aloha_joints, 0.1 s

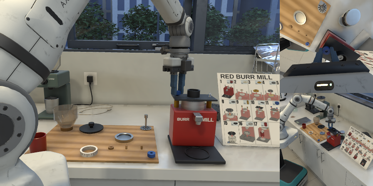R joints -31 33 86 0 60 -72, 568 306 1011, 1 1 -100, 97 22 1, 25. Torso joints 496. Base. Camera 154 -308 1158, 39 90 -21, 92 -39 2
[-0.542, 0.574, 1.504, 0.001, 1.054, -1.256, 0.23, 0.496, 0.000, 0.000, 0.000]

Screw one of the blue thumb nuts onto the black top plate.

[-0.542, 0.575, 1.503, -0.004, 1.055, -0.782, 0.14, 0.496, 0.000, 0.000, 0.001]
